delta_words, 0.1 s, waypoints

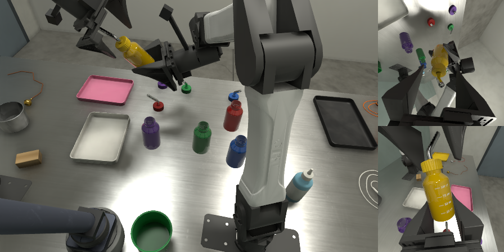R -112 350 514, -93 36 -8, -17 -20 96, 43. L -141 283 501, 69 71 14, 39 -52 76, 75. Camera 527, 3 74 67, 100 -4 0

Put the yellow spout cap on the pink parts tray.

R right 0 tipaway 0 close 5 L close 1
